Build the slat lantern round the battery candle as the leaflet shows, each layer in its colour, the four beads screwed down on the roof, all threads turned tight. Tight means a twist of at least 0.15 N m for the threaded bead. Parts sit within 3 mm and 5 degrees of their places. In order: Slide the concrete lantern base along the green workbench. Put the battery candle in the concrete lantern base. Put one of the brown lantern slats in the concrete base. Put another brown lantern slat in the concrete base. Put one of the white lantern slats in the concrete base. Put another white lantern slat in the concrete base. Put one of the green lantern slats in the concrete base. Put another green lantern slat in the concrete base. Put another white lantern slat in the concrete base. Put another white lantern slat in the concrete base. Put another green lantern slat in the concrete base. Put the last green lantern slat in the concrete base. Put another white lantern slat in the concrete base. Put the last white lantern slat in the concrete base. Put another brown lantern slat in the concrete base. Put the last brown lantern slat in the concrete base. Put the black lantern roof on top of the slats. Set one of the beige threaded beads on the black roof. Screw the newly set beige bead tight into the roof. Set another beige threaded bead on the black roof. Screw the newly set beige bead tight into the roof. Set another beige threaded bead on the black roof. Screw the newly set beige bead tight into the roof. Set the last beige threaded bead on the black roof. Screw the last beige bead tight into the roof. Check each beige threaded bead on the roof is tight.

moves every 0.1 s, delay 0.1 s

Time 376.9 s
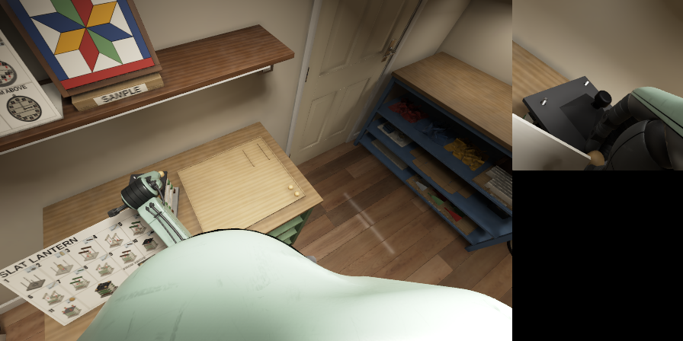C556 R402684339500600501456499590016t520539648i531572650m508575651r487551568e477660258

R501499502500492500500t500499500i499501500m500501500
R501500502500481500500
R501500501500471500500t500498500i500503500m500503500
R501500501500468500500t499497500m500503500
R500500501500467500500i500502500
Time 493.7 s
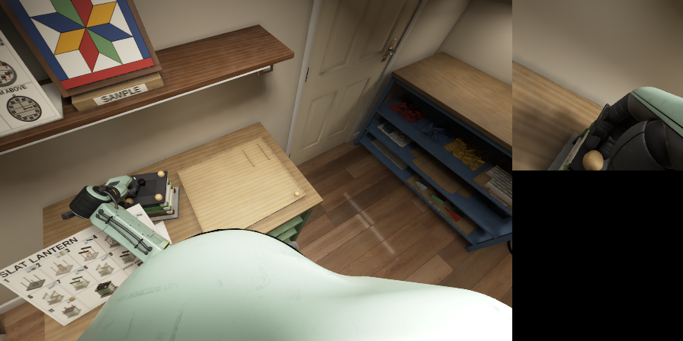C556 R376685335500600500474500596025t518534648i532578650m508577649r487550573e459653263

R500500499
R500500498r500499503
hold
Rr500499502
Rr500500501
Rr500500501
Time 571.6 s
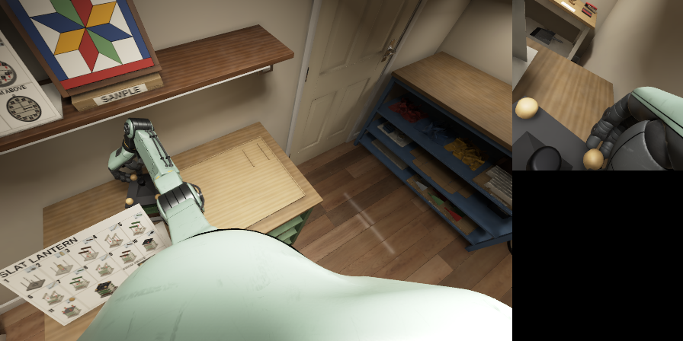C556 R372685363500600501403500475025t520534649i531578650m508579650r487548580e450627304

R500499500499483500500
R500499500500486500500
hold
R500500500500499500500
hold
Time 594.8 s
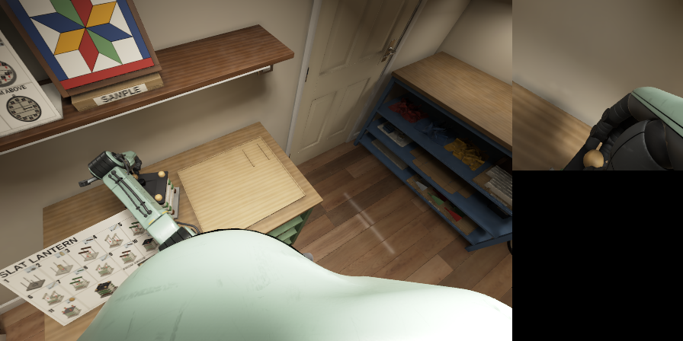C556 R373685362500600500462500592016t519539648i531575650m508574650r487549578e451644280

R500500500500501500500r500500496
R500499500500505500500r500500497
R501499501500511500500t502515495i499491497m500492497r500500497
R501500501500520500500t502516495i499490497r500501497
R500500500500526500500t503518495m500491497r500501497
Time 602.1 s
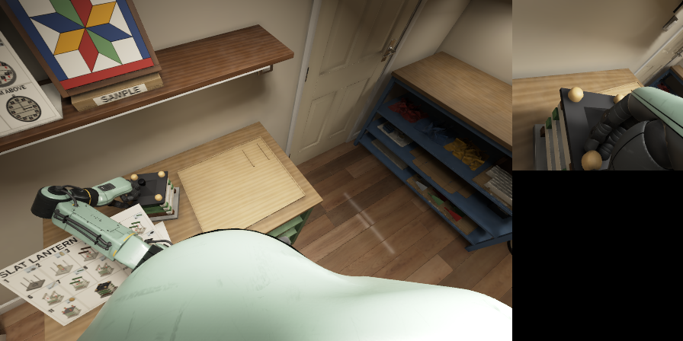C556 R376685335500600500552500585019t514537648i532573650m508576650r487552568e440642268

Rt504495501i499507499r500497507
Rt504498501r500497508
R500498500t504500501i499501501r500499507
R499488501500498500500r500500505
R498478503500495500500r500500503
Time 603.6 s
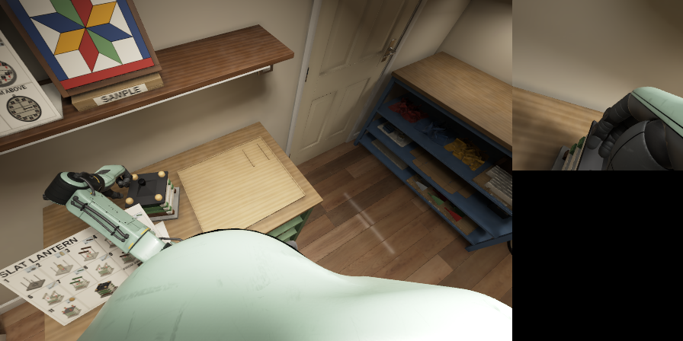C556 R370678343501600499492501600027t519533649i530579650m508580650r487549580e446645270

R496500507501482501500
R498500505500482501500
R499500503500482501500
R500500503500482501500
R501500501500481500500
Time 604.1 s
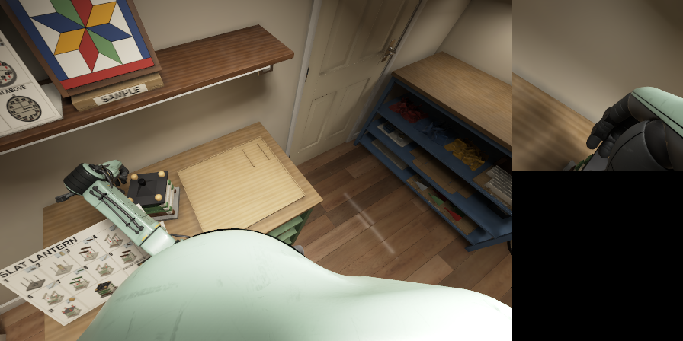C556 R368678346500600500457500590027t519533649i530579650m508580650r487549580e451647272

R502500500499481500500
R504500499499482501500
R505500498500482501500
R507500496500482500500
R508500494500482500500
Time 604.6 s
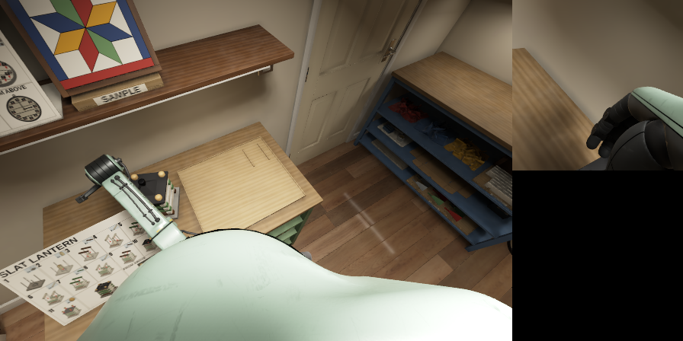C556 R370678345500600501425500566027t519533649i530579650m508580650r487549580e457649275

R509500494499482500500
R510500493499481500500
R512499493500481500500
R514500493499482500500
R517500494499482500500
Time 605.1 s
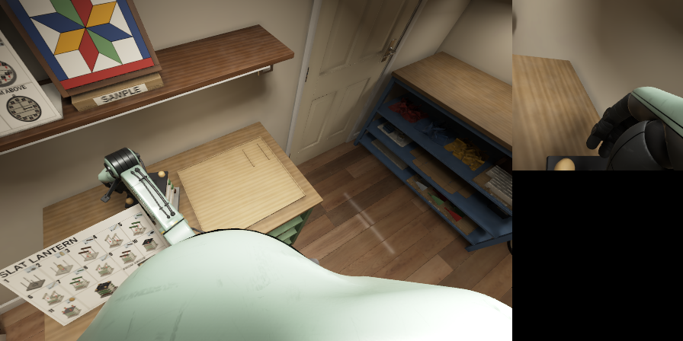C556 R376678342500600501407500538027t519533649i530579650m508580650r487549580e461650276

R521500495499482500500
R528501495499482500500
R536501497499482500500
R544502499499485499500
R547505501499488499500
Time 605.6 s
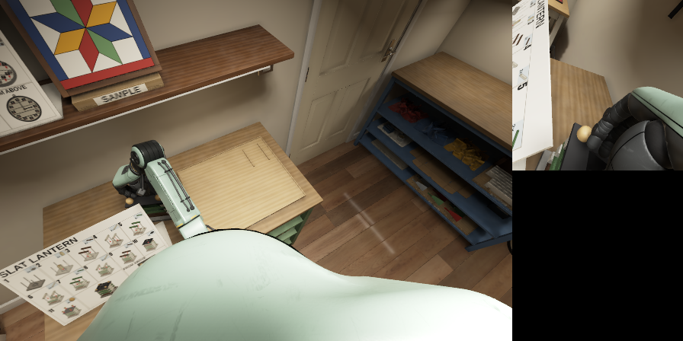C556 R391678339499600501400499504027t519533649i530579650m508580650r487549580e468652278

R534515501499492499500
R517522501499496499500
R506516500
hold
hold
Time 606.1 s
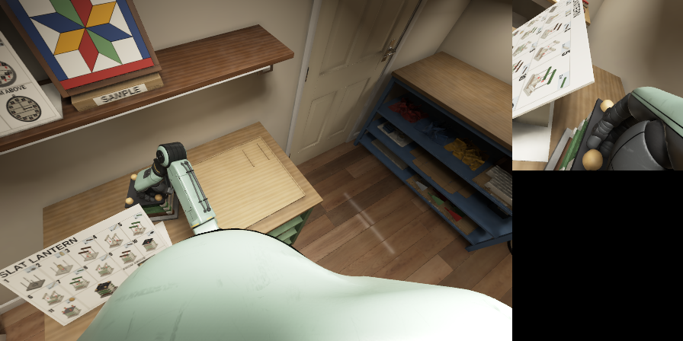C556 R404685340500600500400500493027t519533649i530579650m508580650r487549580e475654276

hold
hold
hold
Rt500504500i500496500m500497500
Rt500505500i500494500m500495500
Rt500505500i500494500m500495500
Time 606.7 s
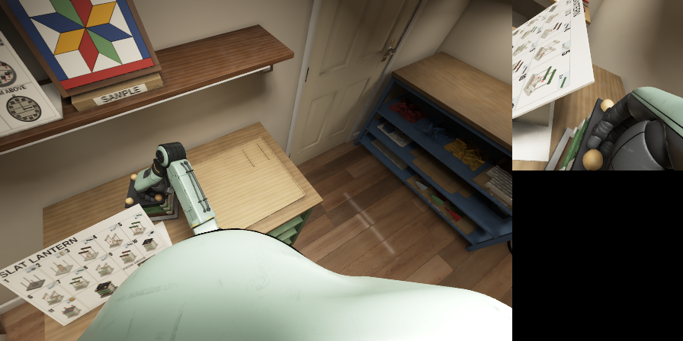C556 R404685340500600500400500493026t519534649i530578650m508579650r487549580e475654276

Rt500505500m500495500
Rt500501500m500499500
Rt501508497i499494498m500496498r500500498
Rt502517494i499490496m500493496r500500496
Rt502523492i498487495m499490495
R501500500500503500500t502522493i498488496m499491496r500500496
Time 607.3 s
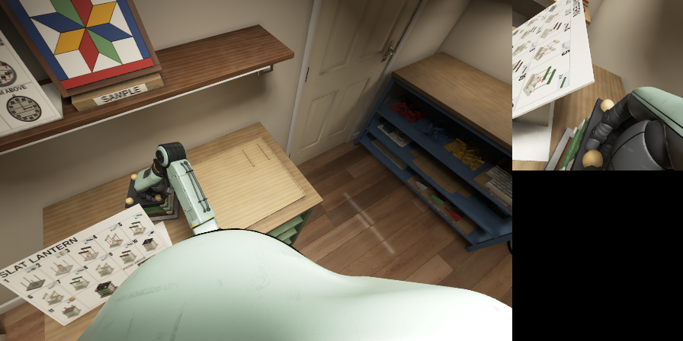C556 R404685340500600500400500494015t520539648i531574650m508574649r487549576e475654276

R501499500500508500500t502521493r500500497
R500499499500516500500r500500497
R500499499500524500500t502518494m500493497r500501497
R500499500501529500500t503516495i498490497m500494498r500501497
R500499500501530500500t505516495r500501497
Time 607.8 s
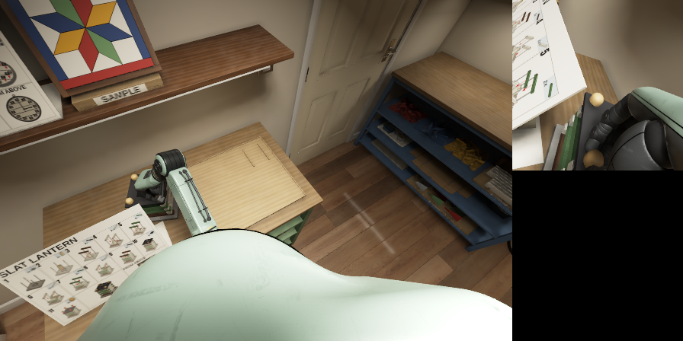C556 R404685339500600499404500529013t515540648i531572650m508573649r487550571e478657268

R500499501501529500500t507516495r500501497
R500499502500528500500t509518494i498491497m500491496
R501499502500522500500t511520494m500490496r500501498
R502499503501511500500t513520494
Rm499488495
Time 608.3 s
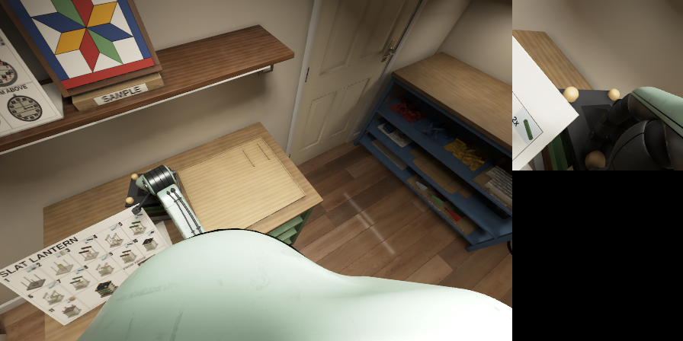C556 R404685339499600500424500565013t513541647i532570649m508575650r487551568e480660261

hold
Rt514520493
Rt508510498i498496499m500494498
Rt499500500i500499500m501500500
Rt500499500i500501500
Rm500501500
R501500500t500501499i499500499m500502500
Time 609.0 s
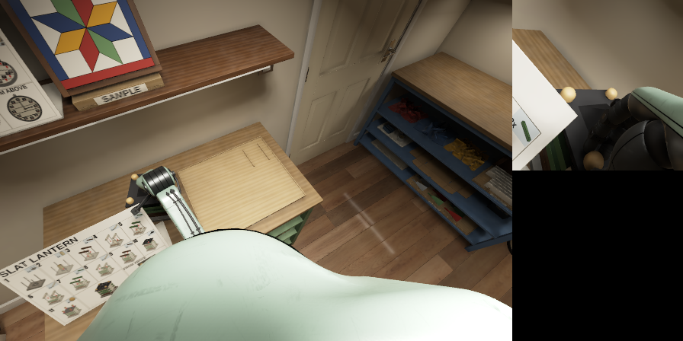C556 R404685340499600500425499566017t513538648i533572650m509575650r487551567e480660261

R500500499t500500499
Rt500496500i500503499m500505500r500500501
Rt504494501i499506500m500504500r500498506
Rt506495501i499507500m500502500r500499506
Rt505498501i499503501m500499500r500499507
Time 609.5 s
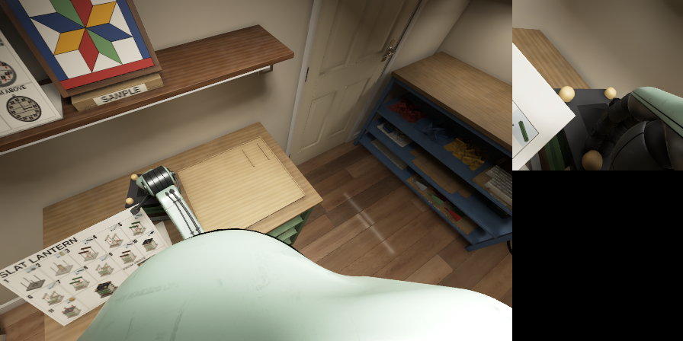C556 R404685340500600500425500566027t515533648i532578649m508581650r487550571e479659261

R501493500r500499506
R503481499r500499505
R507479506
R510489519500499500500
R505497532t501500500r500500501
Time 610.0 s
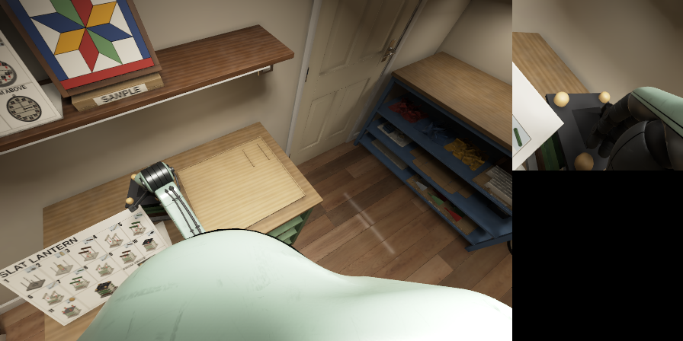C556 R406678342500600501425499566028t519532649i531579650m508579650r487549579e478658265

R494500542
R486501545
R483504543
R487510532
R493517518501500500500
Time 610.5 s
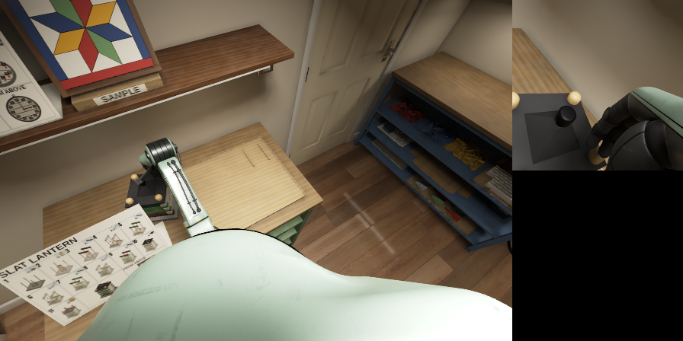C556 R402679362500600499424501565028t519532649i531579650m508579650r487549580e471652278

R498517507
R499509501
hold
hold
hold
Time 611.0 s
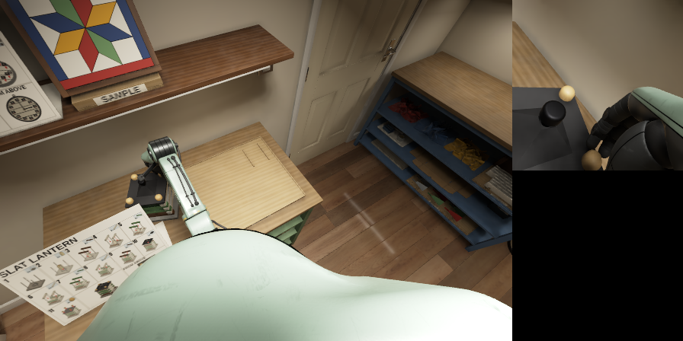C556 R400685367500600500424500565028t519532649i531579650m508579650r487549580e470651281

Rt500504500i500496500m500497500
Rt500506500i500494500m500495500
Ri500494500m500495500
Rt500505500i500494500m500495500
Rt500500499i499499500m500495500
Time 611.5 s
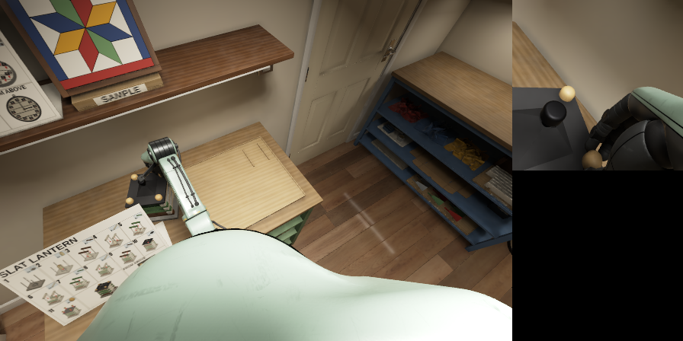C556 R400685367500600500424500565018t519537649i531574651m508574650r487549580e470651281

Rm500495500
Rt501507498i499495498m500498499
Rt501516496i499490497m499496497r500500497
Rt502519495i499489497m499495496r500500496
Rm499494497
R500499500500503500500m500494498r500500497
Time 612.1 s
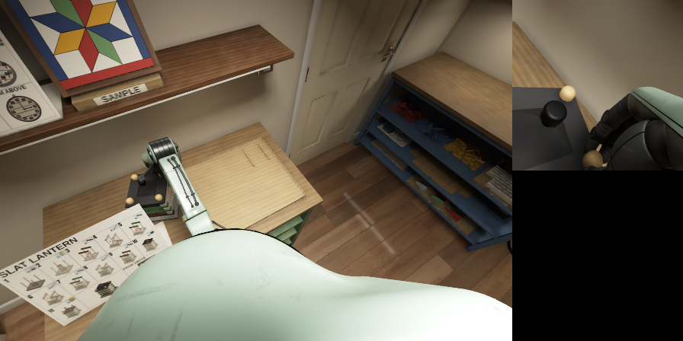C556 R400685367500600500424500565014t519539648i531572650m508571649r487549577e470651281

R500499499500508500500r500500497
R501499499500515500500t502517495r500500497
R501499499500523500500i497489496r500501497
R500499499500527500500t503517495m500493497r500501497
R500499499500529500500t503519494r500501497
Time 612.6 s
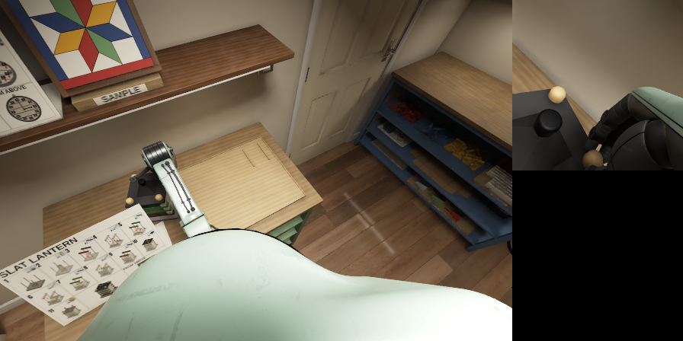C556 R400685366499600500445500584014t518539648i531572650m508572650r487549572e469652277

R500499499500530499500t505521494i498488496m499491496r500501497
R500499500500530499500t506522493i497487496
R501499500500523499500m499490495r500501498
R501499500500511499500
hold
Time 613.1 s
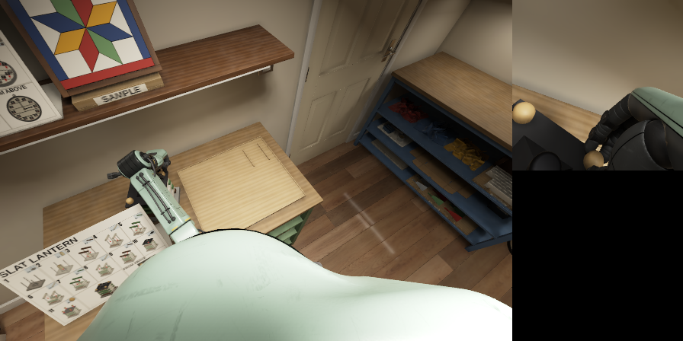C556 R400685366500600500491500600013t515540648i531571650m507572649r487551568e463651276

hold
R502499500500499500500t507516495i498491497m500492497
Rt502506499i499497499m500497499
R501499500500496499500t500499500i500501500m500501500
R501499499500494499500
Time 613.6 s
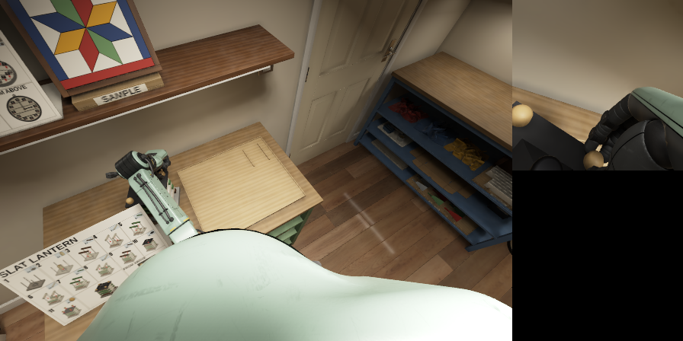C556 R400685366499600500491500600014t515539648i532572651m507572650r487551567e463651275

R502499499500494500500m500501500
R501500500500495500500t500499500i499500500
Rt500497500i499502500m500503500
Rt501495500i499506499m500506500r500499504
Rt503497500m500504500r500498507
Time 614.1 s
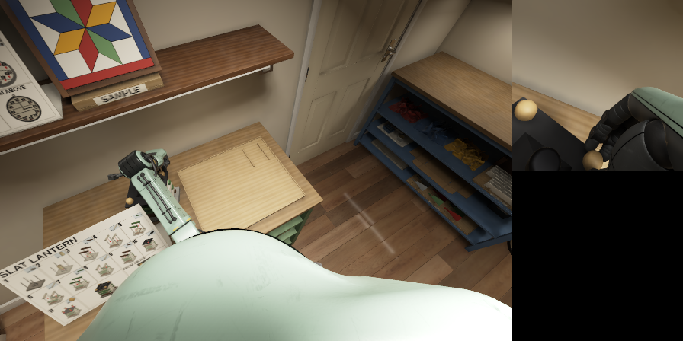C556 R400685366500600501482499598021t515536648i531576651m507576650r487551568e464651275

Rt503499500m501501500r500497508
Rt503503500i500497500m501498500r500499508
Rt502506500i500495500m501495500
Rt501505500i500495500m500495500r500500503
Rt501504500i500494500m500495500
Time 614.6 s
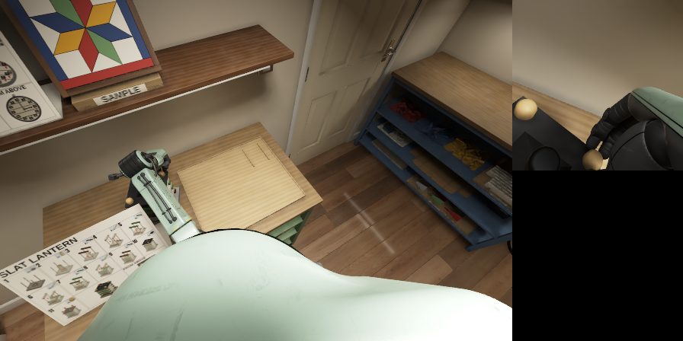C556 R400685366500600501482499598019t519537649i531576650m508575650r487549579e464651275

Rt500498500i500499500m500495500
Rt501507498i499496498m500497498r500500499
Rt502516495i498492497m499494496r500500497
Rt502520494i498491497m499493496r500500496
R500499499500501500500r500500496
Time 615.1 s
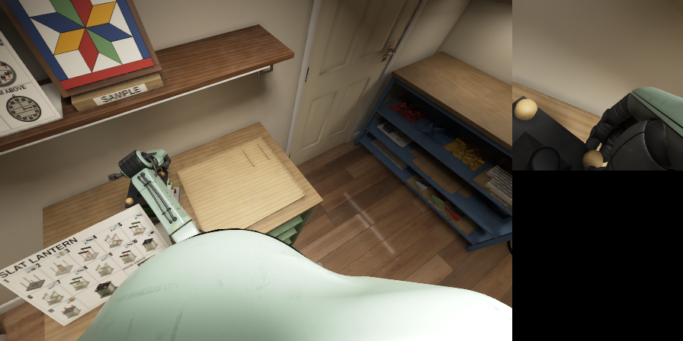C556 R400685366500600501482500598015t519539648i531575650m508572649r487548577e464652275

R501499500500505500500i499490497m500493497r500500497
R501499500500511500500m500492497r500500497
R500499500499519500500t503518494r500500497
R500499500499526500500t504519494i498489497m500491497r500501497
R500499500500529500500t505520494m499490496r500501497
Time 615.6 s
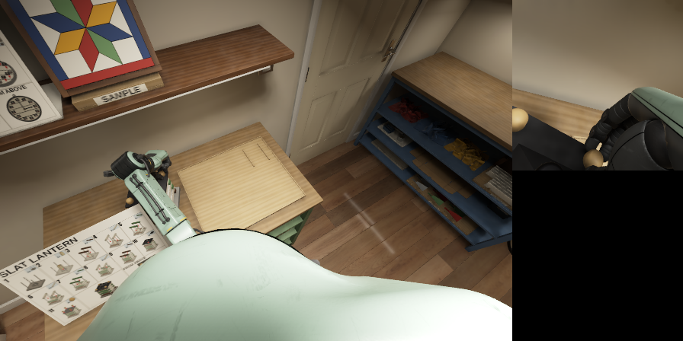C556 R400685366500600500510500599014t517540648i532573650m508573649r487549572e460649276

R499499500500529500500t506520493r500501497
R499499500500530499500m500492496
R499499501500529499500t509519493i497490496m500494497r500501498
R499498501500518500500
R500498501t513519494r500502499
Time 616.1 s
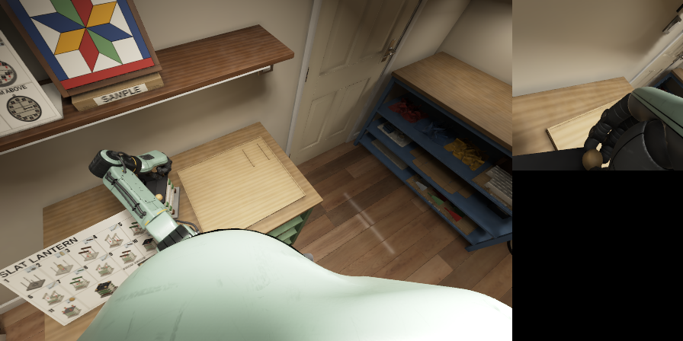C556 R400685366500600500556500583012t512541647i532573649m508571649r487550568e450642281

hold
hold
Rt507510498i498495499m500496499
Rt499500500i500499500m500499500r500499500
Ri500501500m500501500
Rt501500500
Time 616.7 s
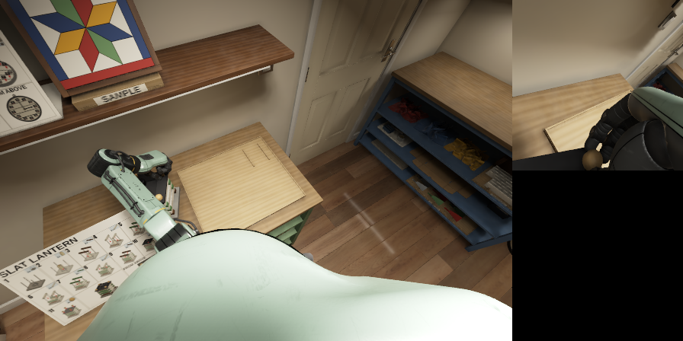C556 R400685366500600500557500583014t511539647i532574650m508571649r487551567e449642282

Rt501500500i500501500m500501500
Ri500501500m500502500
Rt501497499i500504499m500505499
Rt502496499
Ri500502500m500502500
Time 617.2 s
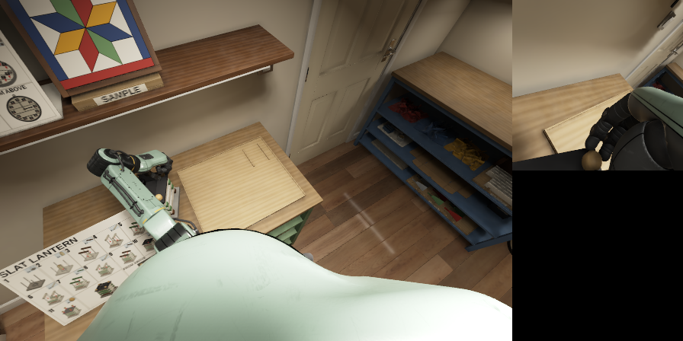C556 R400684366500600500557500582022t512536647i532578649m508577648r487551567e449642282

Rt503498501m500501501r500499504
R500493498500499500500t504499501i499500501m500502501r500499506
R501481496500497500500t505499502r500499506
R502480490500493500500t504499501i499501500r500499507
R503489482500487499500r500499506
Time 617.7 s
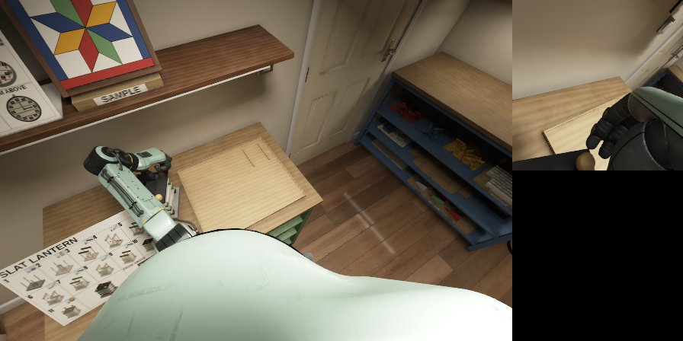C556 R400679365499600501554500584026t517533648i531579650m508579649r487549574e450642281

R503497480500483499500
R503499483500481500500t501500500
R502500487499481500500r500500501
R502501491499482500500
R502501494500482500500
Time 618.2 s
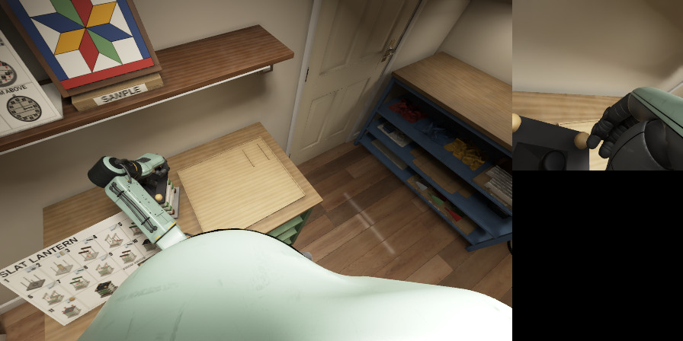C556 R401677356500600500519500598027t519533649i531579650m508579649r487549579e460651272

R502501494500482500500
R501500493500482500500
R501500493500482501500
R501500494499482501500
R501500494500482500500
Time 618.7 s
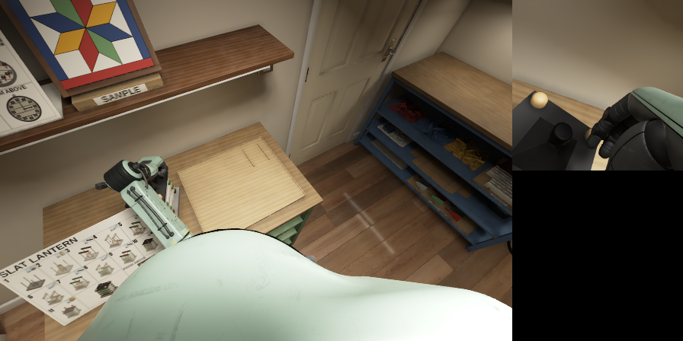C556 R402678353500600500487500599027t519533649i531579650m508579649r487549580e466654268

R501500494500482500500
R502500494500482500500
R501500494500482501500
R501500495500482501500
R501500495499482500500
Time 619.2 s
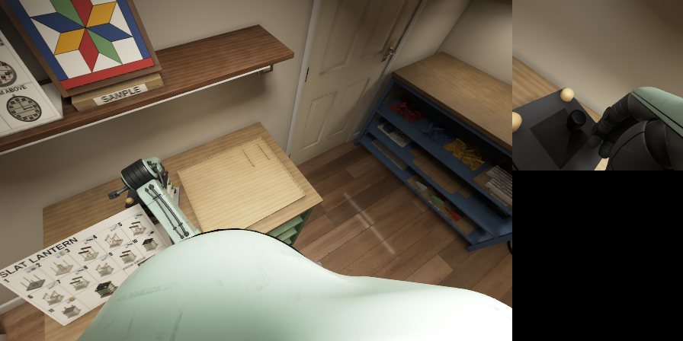C556 R402678349500600501453499588027t519533649i531579650m508579649r487549580e472657266

R501500495499482500500
R501500495500482500500
R501500495500482500500
R501500495499482500500
R501500495499483500500
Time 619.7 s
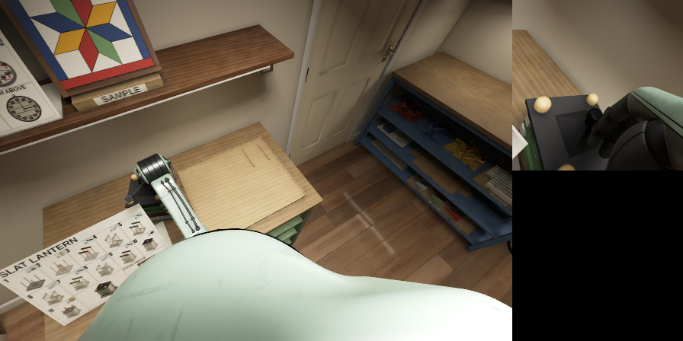C556 R403678346501600500423500564027t519533649i531579650m508579649r487549580e475657268

R501500495500482501500
R501500495500482501500
R501500495499482500500
R501500495499482500500
R501500496500482500500
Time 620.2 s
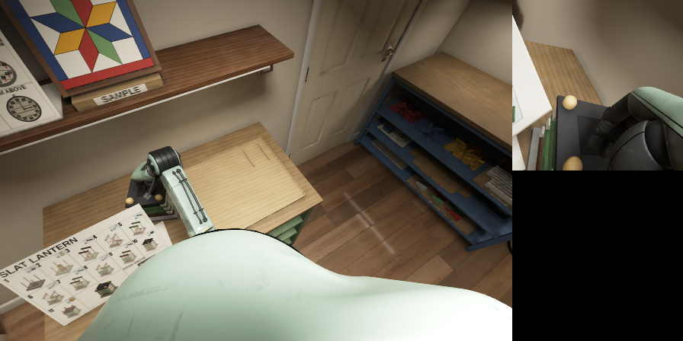C556 R403678343500600500406500533027t519533649i531579650m508579649r487549580e476656271

R501500496500482500500
R501502495499482500500
R501504495499482500500
R501510496500485500500
R501518497500489500500
